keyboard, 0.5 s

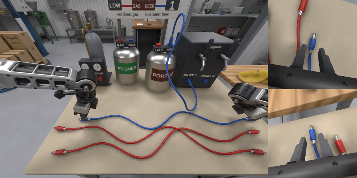R 556 398 262, 72 69 0, 0 0 -100, 29. L -228 391 261, -34 94 0, 0 0 100, 29. Base. Head 1 42. Camera 446, 0 67 75, 100 0 0

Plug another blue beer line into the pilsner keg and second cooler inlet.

R> d20 f28 s1 L> a10 f35
